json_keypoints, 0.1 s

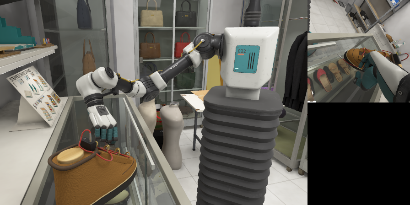R 486 -407 83, 12 -4 -99, 35 94 1, 5, tips 18 32 106, 18 62 108, 6 44 74, -10 40 66, -21 40 59. Base. Camera 998 20 446, -86 -41 -31, -43 90 0
{"arm": {"points": [471.1, -402.1, 202.4, 481.3, -418.6, 83.3, 490.1, -394.9, 83.5], "thumb": [17.6, 32.5, 106.3], "index": [17.9, 61.7, 107.8], "middle": [6.4, 43.8, 74.2], "ring": [-9.7, 39.8, 65.7], "little": [-21.2, 39.6, 59.2]}, "base": [0.0, 0.0, 0.000]}

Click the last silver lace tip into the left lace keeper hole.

{"arm": {"points": [433.8, -379.4, 185.7, 461.6, -397.4, 69.7, 469.4, -373.4, 70.6], "thumb": [17.3, 32.4, 106.3], "index": [17.5, 61.4, 107.8], "middle": [6.3, 44.0, 74.4], "ring": [-9.8, 39.9, 65.6], "little": [-20.9, 39.6, 59.3]}, "base": [0.1, 0.3, 0.000]}
